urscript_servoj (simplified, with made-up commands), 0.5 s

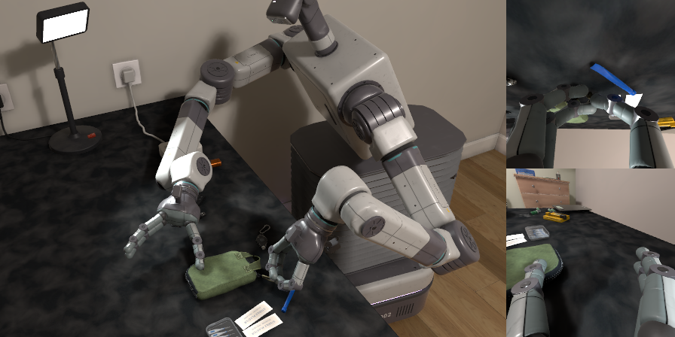R joints 117 -19 -109 45 -45 -1 -131, 738 423 39, 45 86 -24, 89 -43 14, 126, tips 0 -75 146, 12 74 147, -12 74 147. L joints 9 49 57 119 -111 98 83, 539 537 16, 54 -1 -84, 2 100 0, 0, tips 0 8 129, 12 -11 133, -12 1 128. Torso joints 17. Camera 787 1168 765, -25 -78 -57, -95 31 0
right: servoj([2.0467, -0.3269, -1.9091, 0.7899, -0.7912, -0.0135, -2.2890])
right: rq_move(0)
right: set_thumb([0.000, -0.075, 0.146])
right: set_index([0.012, 0.074, 0.147])
right: set_middle([-0.012, 0.074, 0.147])
left: servoj([0.1574, 0.8638, 0.9888, 2.0779, -1.9441, 1.7035, 1.4473])
left: rq_move(255)
left: set_thumb([0.000, 0.008, 0.129])
left: set_index([0.012, -0.011, 0.133])
left: set_middle([-0.012, 0.001, 0.128])
set_torso([0.017])

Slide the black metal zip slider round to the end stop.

right: servoj([2.0465, -0.3315, -1.9248, 0.7877, -0.8044, -0.0232, -2.2993])
right: set_thumb([0.000, -0.077, 0.145])
left: servoj([0.1599, 0.8670, 0.9853, 2.0765, -1.9438, 1.7018, 1.4497])
left: rq_move(254)
left: set_index([0.012, -0.010, 0.132])
